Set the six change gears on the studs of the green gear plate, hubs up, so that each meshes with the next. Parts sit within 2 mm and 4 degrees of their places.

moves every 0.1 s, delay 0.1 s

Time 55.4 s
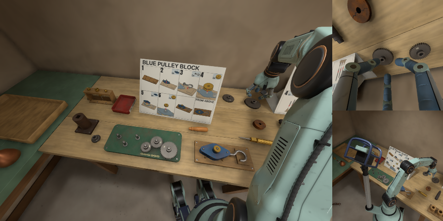C551 R630609374514598510454498589040t500472647i524514647m476514646e578530299

R527524515494500510500
R518517510496499507500
R510510505497499504500
R504504502499500501500
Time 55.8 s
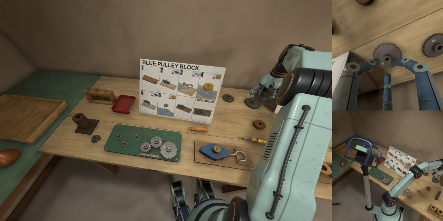C551 R639617379501600501454499589040t500472647i524514647m476514646e589545307

hold
hold
hold
hold
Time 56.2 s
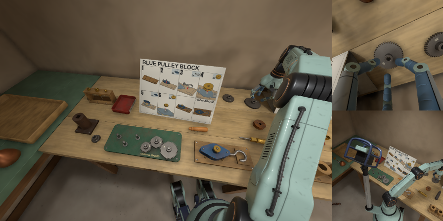C551 R640618379500600500454500589040t500472647i524514647m476514646e591548308

R498508500
R496515499
R496517499
R498515499
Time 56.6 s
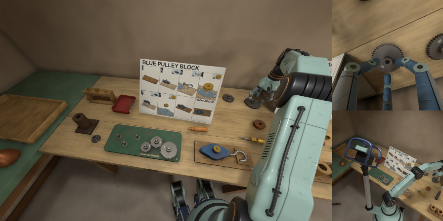C551 R639624379500600500454500589040t500472647i524514647m476514646e590548309

R499512500
R500508500
R500504500
hold
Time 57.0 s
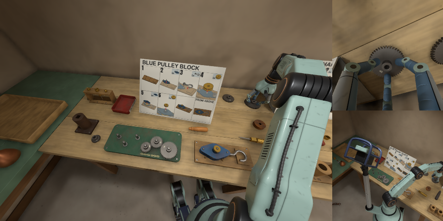C551 R639627379500600500454500589040t500472647i524514647m476514646e590549309

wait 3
Rt500512500i489494500m509495501
hold
Rt500512500i489494500m510494500
R500500500t500500499m506497499
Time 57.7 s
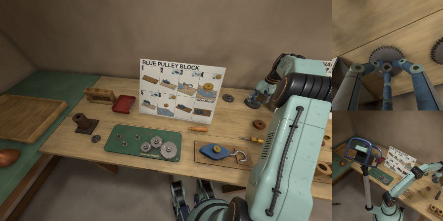C551 R639627379500600500454500589022t500481648i516510648m483510647e590549309

R500498500t500503499i497498499m502499499
R500494500t500513494i486491492m513493493
R500486500t500521490i477486484m522487486
R500477500t500524487i473483480m526485482
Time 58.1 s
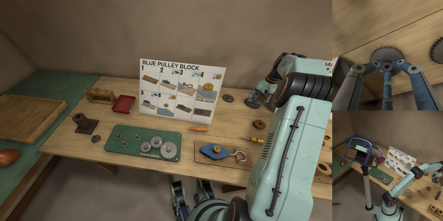C551 R639624379500600500454500589005t500489644i509505644m490506644e590548308

R500478500t500514492i480488486m519489487
R500484500t500509496i487493492m512494493
R500492500t500495503i503502503m496503504
Rt500501500i496498498m503499499
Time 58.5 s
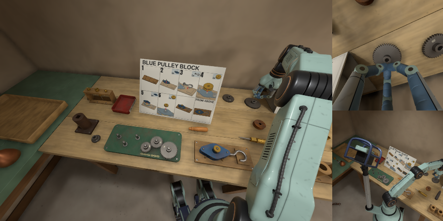C551 R639617379500600500454500589000t500492643i506503643m493503642e590546308

Rt500496502i503502502m497503502
R500500500t500496503i506504503m496503503
hold
hold
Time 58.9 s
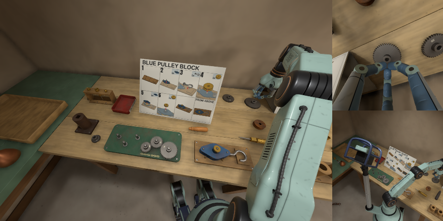C551 R639617379500600500454500589009t500487646i510506646m490506646e590546308

Rt500499500
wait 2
Rt500488500i510506500m489506500
Rt500486500i512507500m487508500
R501508500
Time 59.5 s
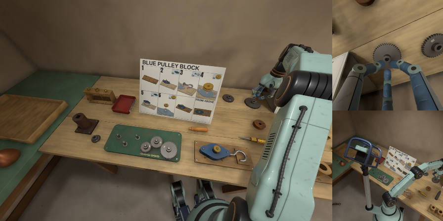C551 R639617379500600500454500589027t500478647i518511646m482510646e590546308

R501517500
R501521500
R500519500
R500514500
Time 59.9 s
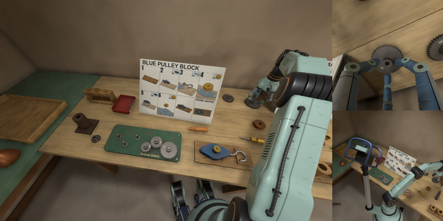C551 R639625379500600500454500589040t500472646i524514646m476514646e590548309

R500509500
hold
R500501500
hold
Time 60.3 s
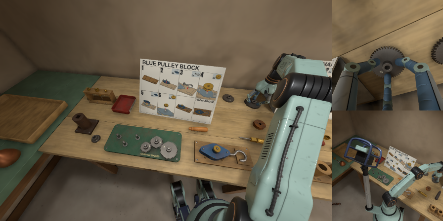C551 R639627379500600500454500589040t500472646i524514646m476514646e590549309

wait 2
Rt500512500i490494500m510494500
hold
Rt500512500i490494500m510494500
Rt500502498i496498498m503498498
Rt500510494i487493492m512493493
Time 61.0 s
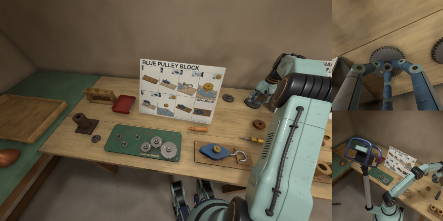C551 R639627379500600500454500589022t500481647i516510647m484510647e590549309

Rt500518489i477487484m522487485
R500497500t500523486i473484479m527484480
R500492500t500524486i472483478m528484479
R500485500
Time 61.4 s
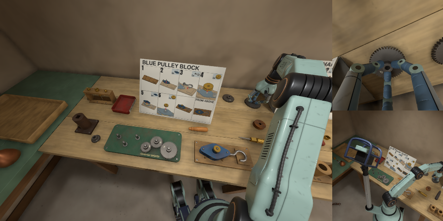C551 R639626379500600500454500589018t500483645i515509645m485509645e590549309

R500477500m528484479
R500475500
R500480500
R500489500
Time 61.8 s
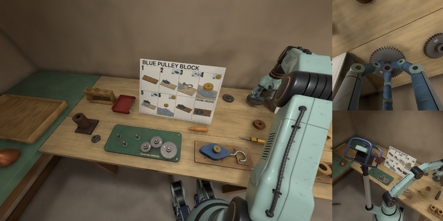C551 R639618379500600500454500589018t500483645i515509645m485509645e590547308

hold
hold
hold
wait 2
R491490494
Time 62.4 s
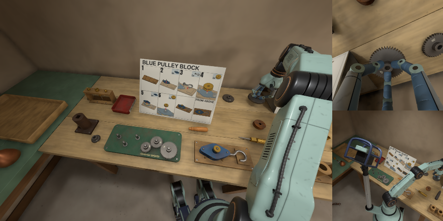C551 R639617379500600500454500589018t500483645i515509645m485509645e590547308

R482480487
R471471481
R465470476
R460471474
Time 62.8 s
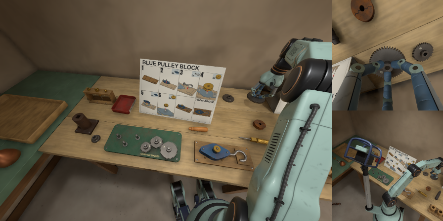C551 R628607371500600501454500589018t500483645i515509645m485509645e580531300

R458474473
R457477472499501500500
R457481471
R456484469499502501500
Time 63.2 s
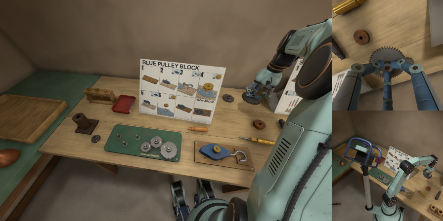C551 R609598359501600501455500589018t500483645i515509645m485509645e566516286

R455486469
R455489469499502500500
R455491470499502500500
R452493471
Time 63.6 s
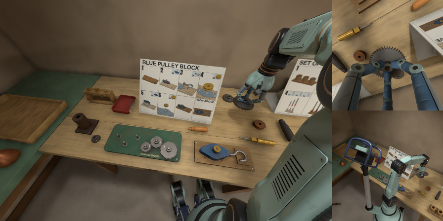C551 R589593346501600500458500591018t500483645i515509645m485509645e554507270

R452495474500501501500
R451497478
R449498481
R446499485499499500500
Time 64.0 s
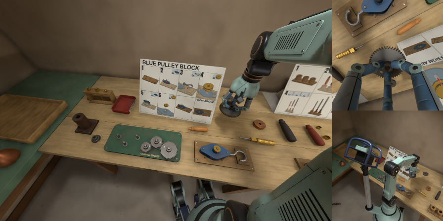C551 R567593336501600501458500591018t500483645i515508645m485509645e547503255

R446499487
R446500489499498501500
R446501491
R445501492500498501500i473482479m528483478
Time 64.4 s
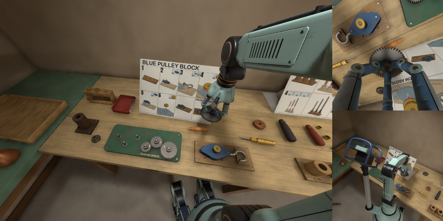C551 R543593331501600500457501590018t500483645i515508645m485509645e548502249

R445501492500498501500
R444501492
R445502492500499501500
R445503492500498501500
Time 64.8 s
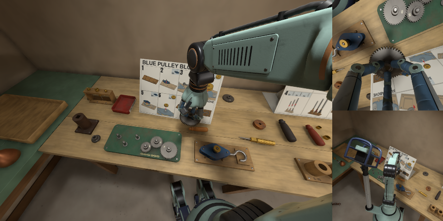C551 R519595327502600500455501589018t500483645i515508645m485508645e550502251

R445505492
R445507492
R445508492500499501500
R446511491
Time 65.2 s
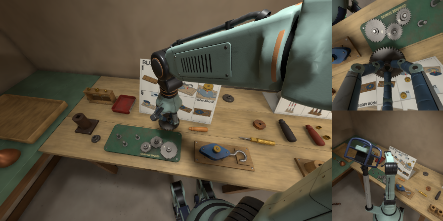C551 R496598323502600500453501588018t500483645i515507645m485508645e545504260

R447515492
R448519492i472484479m527483479
R450522492
R457523493
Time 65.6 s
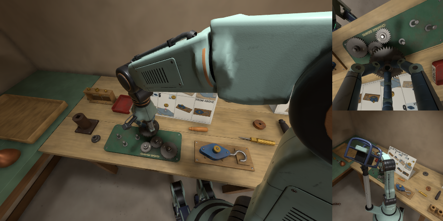C551 R474606319502600500453501588018t500483645i515508645m485508645e534508269

R466521495
R477516497
R487509499
R495503500
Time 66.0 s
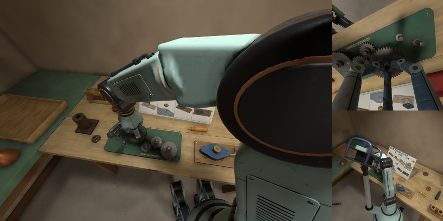C551 R463614318501600500453501588018t500483645i515508645m485508645e526512273

hold
R500499500
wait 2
R500503500500500501500
R500508500499501502500
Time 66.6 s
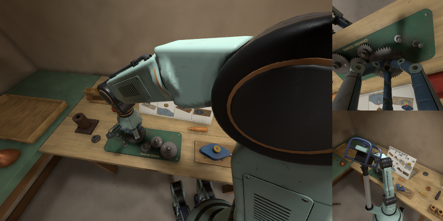C551 R463614318500600500453500588018t500483645i515508645m485508645e525512273

R500512500
R500512500
R500512500i472485479m527482479
R500511500
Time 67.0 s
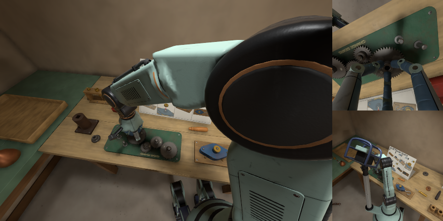C551 R463620318499600499454501589018t500483645i515508645m485508645e524513275

R500509500
R500506500
hold
R500500500
